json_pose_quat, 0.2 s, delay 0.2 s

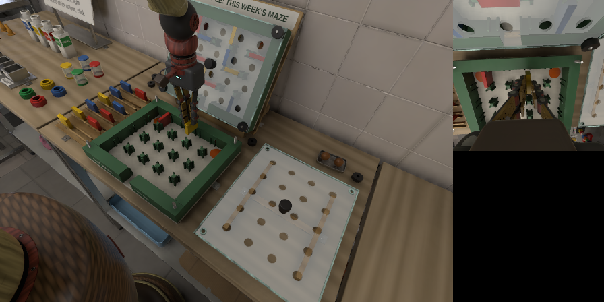R 564 135 974, 0 -4 -100, 13 -99 4, 12. Base. Camera 220 -294 1453, 51 41 -76, 67 -74 5
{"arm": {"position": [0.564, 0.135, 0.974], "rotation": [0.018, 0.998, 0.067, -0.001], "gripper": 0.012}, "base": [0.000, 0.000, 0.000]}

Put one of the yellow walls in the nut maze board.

{"arm": {"position": [0.564, 0.135, 0.963], "rotation": [0.023, 0.998, 0.066, 0.005], "gripper": 0.009}}
